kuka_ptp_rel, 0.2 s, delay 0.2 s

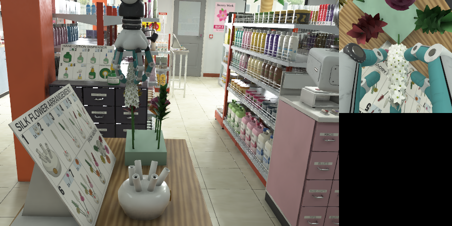R joints -8 44 80 -5 55 -91, 689 75 296, 2 -7 -100, -21 98 -7, 51, tips 0 -34 147, 32 -10 146, 20 27 147, -20 27 146, -32 -10 146. Torso joints 912. Base. Camera 279 984 467, 28 -92 -28, -95 -31 4

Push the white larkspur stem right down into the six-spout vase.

PTP_REL {A1 -0.01, A2 0.10, A3 0.03, A4 -0.01, A5 -0.13, A6 0.03}
GRIP(35.1)
SET_thumb({thumb_x 0.0, thumb_y 4.8, thumb_z 0.0})
SET_index({index_x -3.5, index_y 1.6, index_z 0.1})
SET_middle({middle_x -1.9, middle_y -2.8, middle_z 0.1})
SET_ring({ring_x 1.9, ring_y -2.6, ring_z 0.1})
SET_little({little_x 3.1, little_y 1.6, little_z 0.1})
